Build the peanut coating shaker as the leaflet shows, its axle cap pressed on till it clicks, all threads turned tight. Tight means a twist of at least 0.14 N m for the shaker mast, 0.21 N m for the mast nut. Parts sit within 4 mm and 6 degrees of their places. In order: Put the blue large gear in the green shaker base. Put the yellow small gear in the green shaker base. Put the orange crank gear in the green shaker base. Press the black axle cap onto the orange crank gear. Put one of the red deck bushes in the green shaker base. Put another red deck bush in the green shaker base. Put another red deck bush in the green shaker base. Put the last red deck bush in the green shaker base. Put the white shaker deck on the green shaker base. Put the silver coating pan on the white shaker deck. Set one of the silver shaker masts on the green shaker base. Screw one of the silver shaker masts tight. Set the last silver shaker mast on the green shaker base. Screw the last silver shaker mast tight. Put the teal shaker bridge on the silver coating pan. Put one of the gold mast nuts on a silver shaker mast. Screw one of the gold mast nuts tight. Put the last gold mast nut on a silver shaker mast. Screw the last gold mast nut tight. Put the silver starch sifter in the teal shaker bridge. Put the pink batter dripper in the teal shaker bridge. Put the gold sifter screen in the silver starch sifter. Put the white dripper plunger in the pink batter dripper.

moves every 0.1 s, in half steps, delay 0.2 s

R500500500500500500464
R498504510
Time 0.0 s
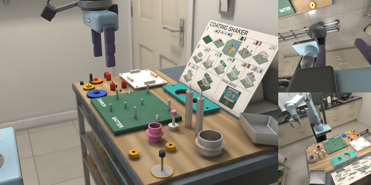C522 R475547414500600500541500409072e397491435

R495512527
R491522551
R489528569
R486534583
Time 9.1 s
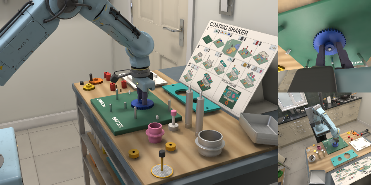C522 R496618514500600500540500408034e446522470

R499496501
R499490504
R496476507
R493464510
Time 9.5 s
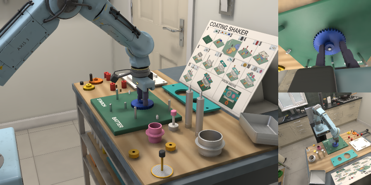C522 R496617514500600500540500408036e446522469

R476460524
R457462542
R440470559
R430476568
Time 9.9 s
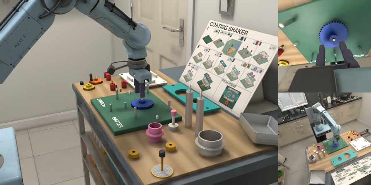C522 R493610518500600500540500408036e442519470

R424486574
R424492574
R424496574
R426500573e476502535
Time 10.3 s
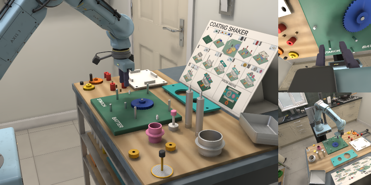C522 R477605533500600500540500408036e434515477

R426504575
R426508575
R424514574
R426518570
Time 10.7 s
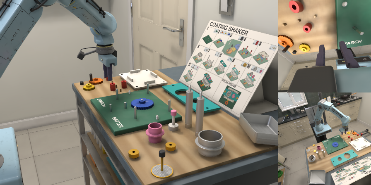C522 R461606548500600500540500408036e428515485

R431524567
R437528561
R453528546501500499500
R467526532
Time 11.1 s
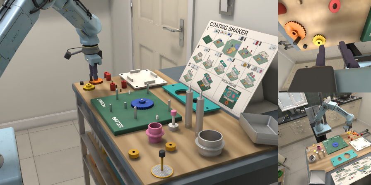C522 R445610563500600500540500408036e422519496

R483516517
hold
hold
hold
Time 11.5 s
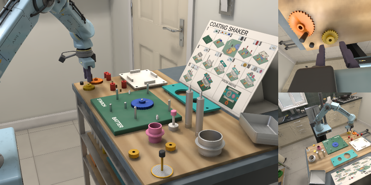C522 R439614569500600500540500408036e419522502

R501516499
R503530497500498503500
R503530497
R501520499
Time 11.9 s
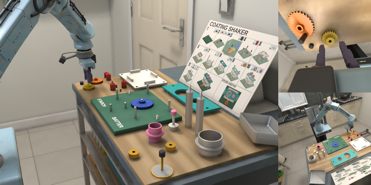C522 R440617569500600501540500409036e420523503

R500516497
R501516496
hold
hold
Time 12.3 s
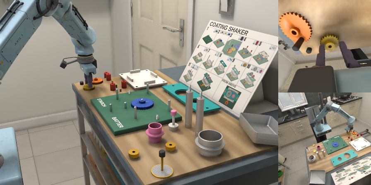C522 R440621569499600500541501409036e422525504

R500500500
hold
R500500500500500500464
hold
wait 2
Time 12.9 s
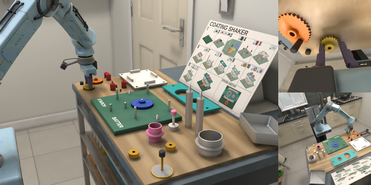C522 R440622568499600501541501409034e422525504

hold
hold
R500498500
R500482500
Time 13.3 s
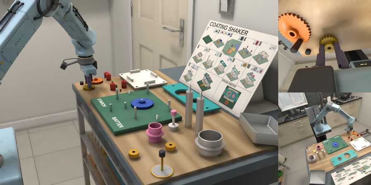C522 R440622568499600501541501409023e422525504

R504464496
R516452479
R527452459
R540456441
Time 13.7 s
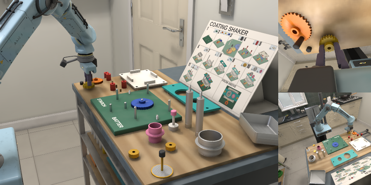C522 R440618568499600501541501409022e421524502

R549462427
R556468420
R556472417499502501500
R556478417e518476441
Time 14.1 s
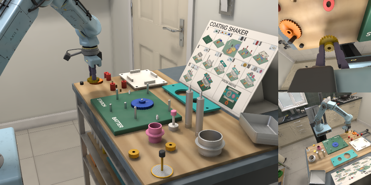C522 R449609556499600501541501409022e422516492

R558484416e519480442
R556488417
R556492414
R556498414
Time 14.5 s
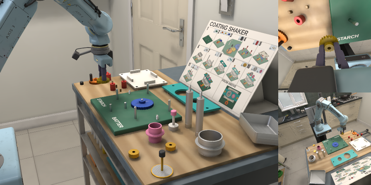C522 R461604538499600500540501408022e426510479

R558504416
R555510421
R548518428
R536524442
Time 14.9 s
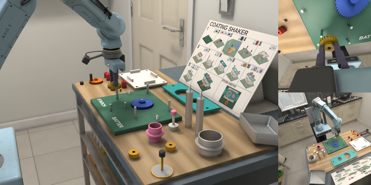C522 R473603520499600500540501408022e429508469

R526524461
R512514483
hold
R500500500
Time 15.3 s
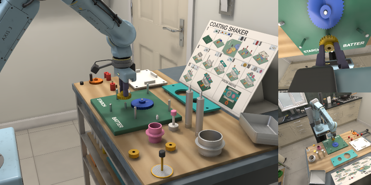C522 R481608508499600500540501409022e433509464

hold
R500502500
R499508504
R499514504
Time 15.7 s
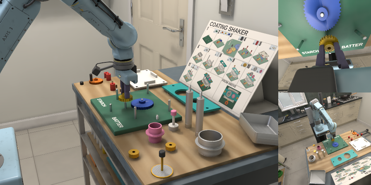C522 R482608507499600500540501408022e434510463

R499518501
R500518500
R500518500
R500520500
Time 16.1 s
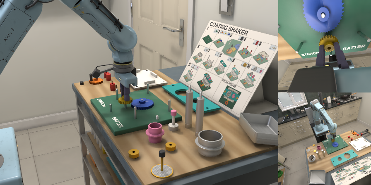C522 R482611507499600500540501408022e435511464

R500520500
R500518500
R500516500
R500512500
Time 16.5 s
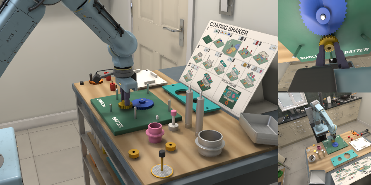C522 R482616508499600500540501408022e437512465

R500506500
R500502500
hold
hold
R500502500500500500511
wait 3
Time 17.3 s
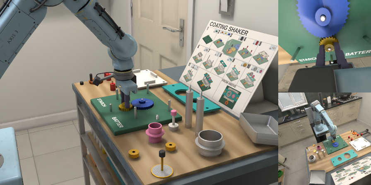C522 R482618508500600500540500408022e438513466

hold
hold
hold
hold
R499498501
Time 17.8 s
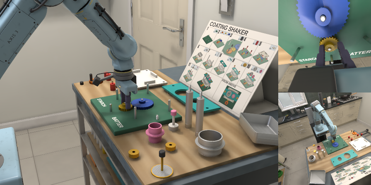C522 R482618508499600500540501408034e438513466

R499494504
R499482504
R497468506
R491458517
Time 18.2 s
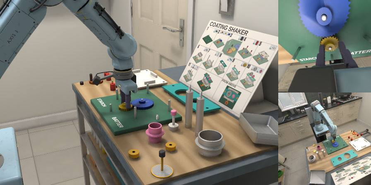C522 R481617508499600500540501408034e437513466

R484452538
R474456559
R465464579
R461474589e487506538
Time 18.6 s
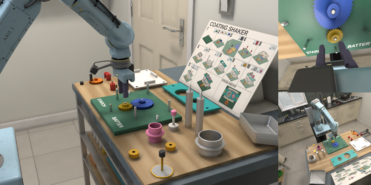C522 R479608514499600500540500408034e433510467

R459482596
R459488593
R456494596
R456498596
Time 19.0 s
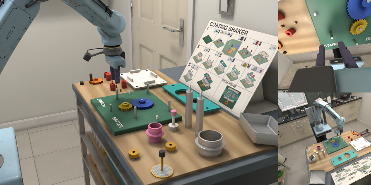C522 R471602533499600500540500408034e430511475

R459502593
R458504594501502499500
R456508593
R455512594
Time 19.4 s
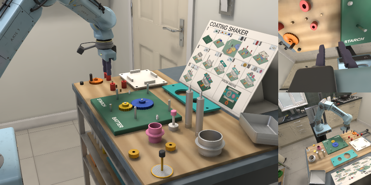C522 R461602553499600500540500408034e427516487

R459516593
R459522590
R462528584
R469528569
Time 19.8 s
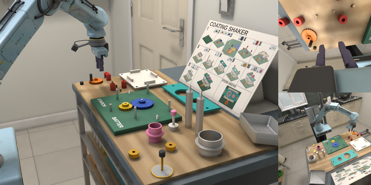C522 R452604574499600500539501408034e424524501

R475528552500500497500
R485520531
R494510514
R500502503501500501500
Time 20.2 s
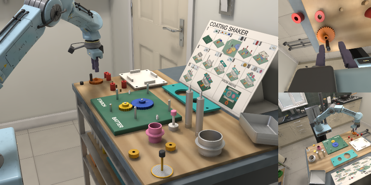C522 R446610587500600500539500408034e421535513

hold
hold
R503506497500500500494
R506514494501500501500
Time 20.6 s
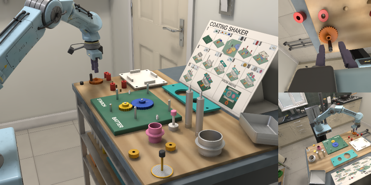C522 R445611588500600500539500408034e420537514

R504524496
R501530499
R499534501e510516504
R500532500e510514504
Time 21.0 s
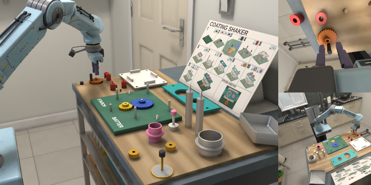C522 R446615587499600501539501408028e422537514

R500526497e508510503
R501518496
R501510496
hold
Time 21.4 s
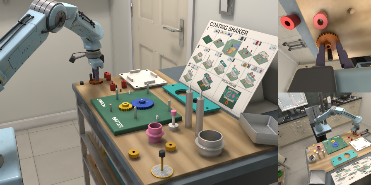C522 R446621587499600501539501408028e423540515

hold
hold
R500500500500500500472
hold
hold
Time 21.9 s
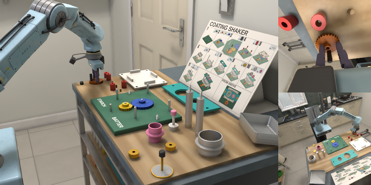C522 R446622587499600501539501408028e424540515

hold
hold
hold
R500496500
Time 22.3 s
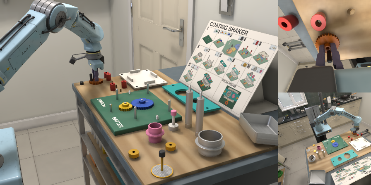C522 R446622587499600501539501408015e424540515

R500482500
R503464494
R509454472
R516452448
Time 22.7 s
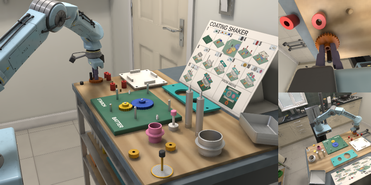C522 R446619587499600501539501408015e423539514

R522456425499500501500
R527462413
R529466401
R528472400
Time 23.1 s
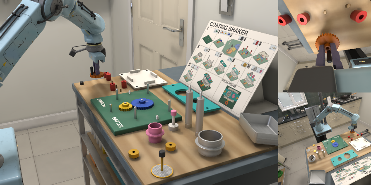C522 R450610574499600501539501408015e424529506

R528476400
R528480403
R529484401
R530488399
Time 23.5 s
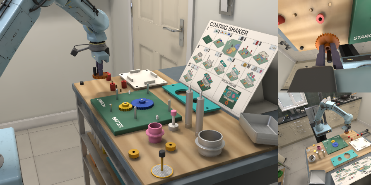C522 R456604553499600501539501408015e425516490

R528490400
R528492397
R528498400
R528504400499502501500
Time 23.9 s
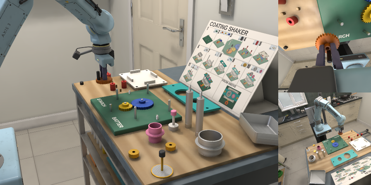C522 R462602531499600501539501408015e424508476

R527510404e505486448
R525516414
R519520431
R513522453
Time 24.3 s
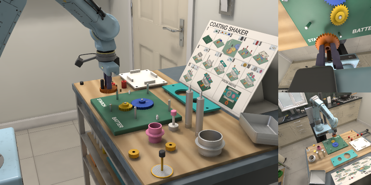C522 R468603510499600500539501408015e424504464

R507514476
hold
hold
hold
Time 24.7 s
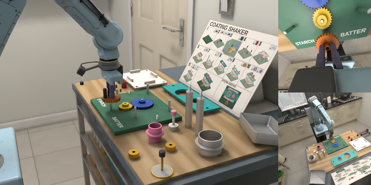C522 R471607501499600500539501408015e426503459

R496502501501498499500
R493506501
R494512500501498499500
R497516500
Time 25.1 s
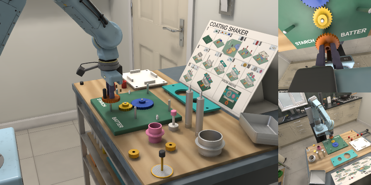C522 R470607501500600501539501408015e425503459

R500516500
R500516500
R500522500
R500524500
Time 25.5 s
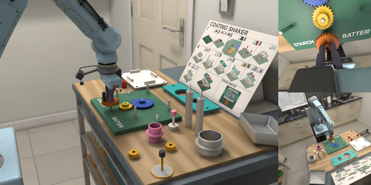C522 R469610501500600501540501408015e426504460

R500524500
R500524500
R500520500
R500514500
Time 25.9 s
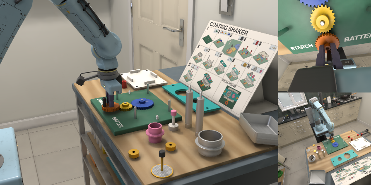C522 R469615501500600501540501408015e429506461

R500508500
hold
hold
R500502500500500500513
hold
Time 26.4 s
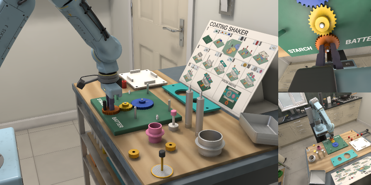C522 R469618501500600501540501408015e431507462

hold
hold
hold
hold
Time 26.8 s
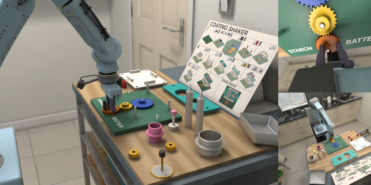C522 R469618501500600501540501408028e431507462

R499498501
R499494504
R499482504
R500468503
R497458503
R496452510
